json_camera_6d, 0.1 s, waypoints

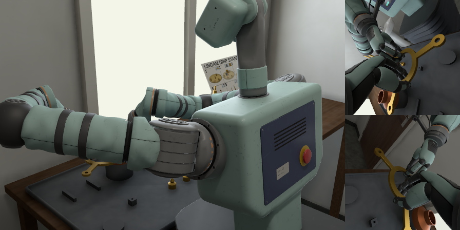R -153 121 1115, -6 92 38, -98 -13 18, 8, tips 13 29 104, 20 49 105, 6 50 105. L -245 115 1122, 1 87 49, -99 9 -14, 7, tips 12 -31 105, 20 -49 105, 5 -52 104. Base. Camera 698, 0 -93 -36
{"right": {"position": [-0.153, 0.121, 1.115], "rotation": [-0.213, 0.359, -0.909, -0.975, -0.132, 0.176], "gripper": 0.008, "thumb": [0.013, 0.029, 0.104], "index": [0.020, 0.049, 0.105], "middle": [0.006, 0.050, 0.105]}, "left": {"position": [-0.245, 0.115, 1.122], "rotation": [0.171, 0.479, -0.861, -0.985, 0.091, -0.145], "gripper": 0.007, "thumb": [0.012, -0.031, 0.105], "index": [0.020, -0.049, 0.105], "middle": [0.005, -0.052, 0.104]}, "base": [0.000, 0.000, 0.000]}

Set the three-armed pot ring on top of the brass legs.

{"right": {"position": [-0.153, 0.093, 1.104], "rotation": [-0.213, 0.357, -0.909, -0.976, -0.121, 0.182], "gripper": 0.000, "thumb": [0.015, 0.041, 0.100], "index": [0.018, 0.042, 0.102], "middle": [0.005, 0.046, 0.103]}, "left": {"position": [-0.244, 0.088, 1.112], "rotation": [0.180, 0.476, -0.861, -0.983, 0.105, -0.148], "gripper": 0.000, "thumb": [0.016, -0.044, 0.100], "index": [0.019, -0.041, 0.103], "middle": [0.005, -0.049, 0.103]}, "base": [0.000, 0.000, 0.000]}
